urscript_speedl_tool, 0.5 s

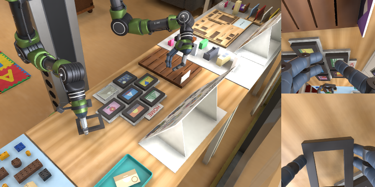R -208 788 596, 1 100 1, -35 0 94, 69, tips 0 -42 144, 12 44 147, -12 44 147. L 184 732 927, -44 83 -34, 61 -1 -80, 19, tips 0 19 145, 12 -18 147, -12 -17 146. Base. Camera 839, 2 71 71, 100 -4 0

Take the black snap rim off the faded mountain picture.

speedl(in_tool([0.001, 0.000, 0.049, 0.00, 0.00, 0.00]), a=5) # right
rq_move(145) # right
set_thumb([0.000, 0.000, 0.000]) # right
set_index([0.000, 0.000, 0.000]) # right
set_middle([0.000, 0.000, 0.000]) # right
speedl(in_tool([0.105, 0.034, -0.068, -0.15, -0.04, -0.24]), a=5) # left
rq_move(215) # left
set_thumb([0.000, 0.000, 0.000]) # left
set_index([0.000, 0.000, 0.000]) # left
set_middle([0.000, 0.000, 0.000]) # left
set_base([0.000, 0.000, 0.000])
